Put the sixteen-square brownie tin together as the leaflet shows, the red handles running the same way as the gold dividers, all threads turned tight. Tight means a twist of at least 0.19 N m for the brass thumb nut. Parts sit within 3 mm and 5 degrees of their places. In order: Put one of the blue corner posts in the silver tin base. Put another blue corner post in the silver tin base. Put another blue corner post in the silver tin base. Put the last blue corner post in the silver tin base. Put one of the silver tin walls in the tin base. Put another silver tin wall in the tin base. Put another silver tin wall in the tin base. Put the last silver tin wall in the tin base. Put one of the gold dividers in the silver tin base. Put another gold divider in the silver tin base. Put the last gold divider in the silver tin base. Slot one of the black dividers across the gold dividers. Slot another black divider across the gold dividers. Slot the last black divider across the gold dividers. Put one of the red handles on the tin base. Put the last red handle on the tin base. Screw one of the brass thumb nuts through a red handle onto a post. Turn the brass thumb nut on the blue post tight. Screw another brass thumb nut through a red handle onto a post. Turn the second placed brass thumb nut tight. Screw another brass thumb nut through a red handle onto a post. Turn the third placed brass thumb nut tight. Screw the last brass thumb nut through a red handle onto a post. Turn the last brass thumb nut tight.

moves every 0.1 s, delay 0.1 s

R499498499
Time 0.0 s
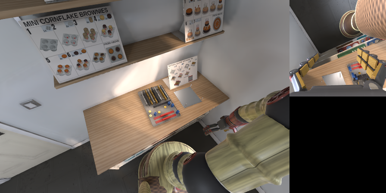C556 R620685303500600500400500490132e566535264

B500497500
B501491500
B502481500
R502500499 B503471500
B503462500
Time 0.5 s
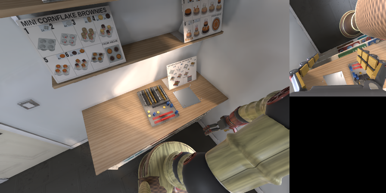C556 R621684303501600500400501491132e568535264

B504455499
B505449499
B505443500
B505440500
B505438499
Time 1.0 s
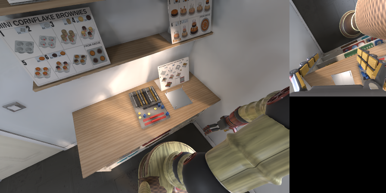C556 R620685303500600500400500491132e566535264

B506438499
B506439500
B505442500
B504447500
B504454499
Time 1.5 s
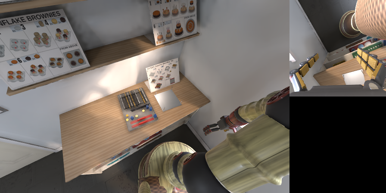C556 R619685303500600500400500491132e564535263

B504461499
B503470500
B502479500
B501489500
hold
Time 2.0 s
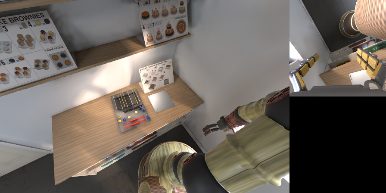C556 R618685303500600500400500490132e563535263

hold
hold
hold
hold
hold
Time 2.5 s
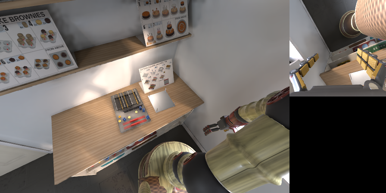C556 R620685303500600500400500491132e566535264

hold
hold
R497499499500500500460
R490502503500498500460
R480506509500495500460
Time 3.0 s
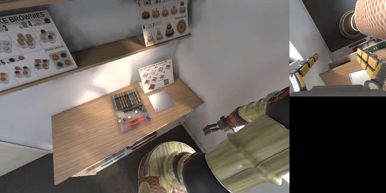C556 R619685304500600500401500490132e565535264

R465510516500490500500
R453514521501484500500
R444518525501479500500
R439520528501475501500
R437520529501472502500
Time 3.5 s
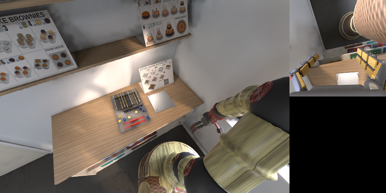C556 R595694316502600498408501460126e560537271

R438520529502469502460
R438521529502468502460
R437520529501466503460
R437520529501465503460
R438520530502465502460
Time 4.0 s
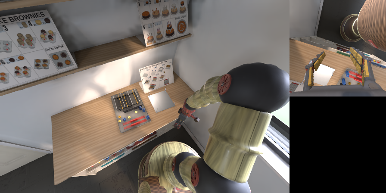C556 R563705331502600499445500416089e552542286

R438521529501466502460
R437520529501466502460
R437520530501468503460
R438520529501469503467
R439521529501471502500
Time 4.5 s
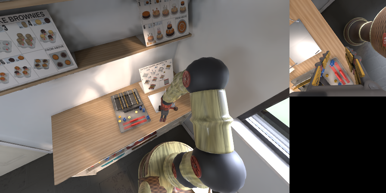C556 R531717347501600499501499400048e537552302

R441522529501474502500
R448523525501480502500
R459523520501485502500
R475519513501490502500
R488514507501494502500
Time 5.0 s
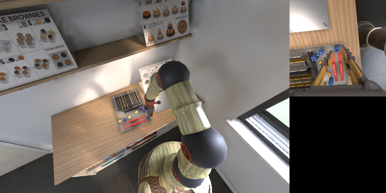C556 R507729358501600499534499406033e523565314

R497506502
R500501500
hold
hold
hold
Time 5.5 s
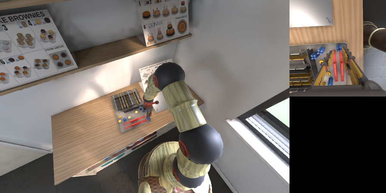C556 R506731359500600500536500407033e521567316

hold
R502498499
R502497499
R502497499
hold
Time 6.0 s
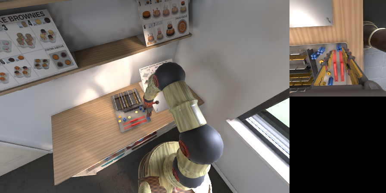C556 R506731359500600500536500407033e522566315

hold
hold
R503512496500487500500
R505525494500477500500
R505528494500482500500
R502521497500493500500
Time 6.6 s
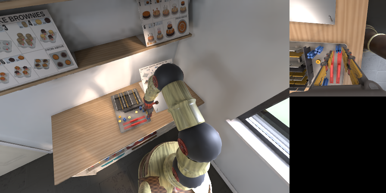C556 R507738358500600500554500416033e521572320

R501514499
R501510498500500500478
R501505498
R501501499
hold
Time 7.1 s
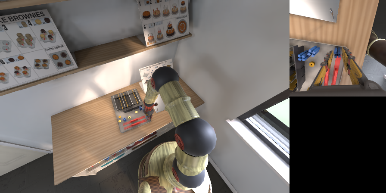C556 R507744357500600500556499417030e520577322

hold
R501499499
hold
hold
hold
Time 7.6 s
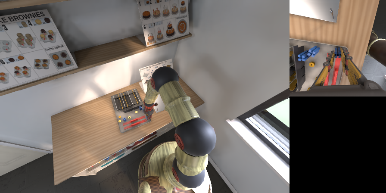C556 R507744357500600500556500417021e520577322

hold
R501489499
R501478499
R501468500
R501464498
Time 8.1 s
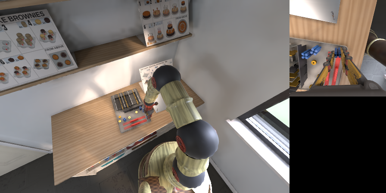C556 R507737357500600500556500417021e521571318

R501462499
R503463501500501500500
R514465509500504500500
R526469520499507500500
R541481531499510500500
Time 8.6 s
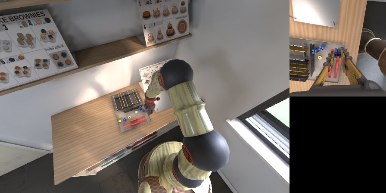C556 R512719361500600500551500414021e528559311

R548493538500511500500
R545506535500510500500
R536513528501508499500
R521515515501505499500
R509513505501503499500
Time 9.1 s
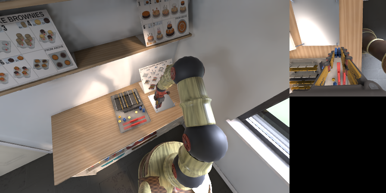C556 R531722376499600499537500407021e537564319

R503507499
hold
hold
hold
R501499500
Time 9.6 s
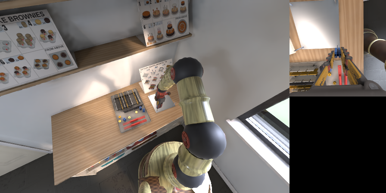C556 R532724377500600500536500407021e538566321

R500501500
R499502499
R500503499
R501503499
R501504499
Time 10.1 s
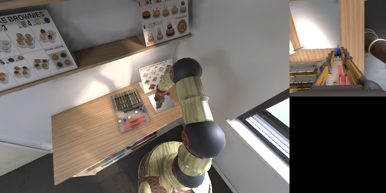C556 R531726377500600500536500407021e538567322

R501504499
R501504499
R501503499
R501503500
R501503500
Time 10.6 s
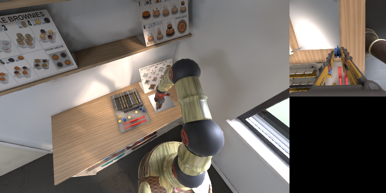C556 R531729377500600500536500407021e537569323

R501504500
R501504500
R500504500
R500503499
hold
